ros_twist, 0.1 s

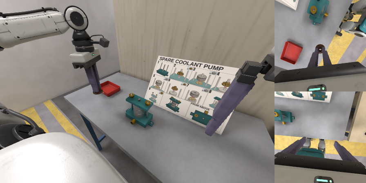R 318 -60 242, 0 0 -100, 0 -100 0, 128. L 304 441 171, -1 -1 -100, -81 -58 1, 17. Base. Camera 138 56 407, 64 52 -57, 63 -78 0

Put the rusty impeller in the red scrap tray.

right_twist: {linear: {x: 0.000, y: 0.000, z: 0.000}, angular: {x: 0.00, y: 0.00, z: 0.00}}
right_gripper: {position: 0.128}
left_twist: {linear: {x: 0.150, y: 0.157, z: -0.092}, angular: {x: 0.00, y: 0.00, z: 0.00}}
left_gripper: {position: 0.008}
cmd_vel: {linear: {x: 0.000, y: 0.000}, angular: {z: 0.00}}
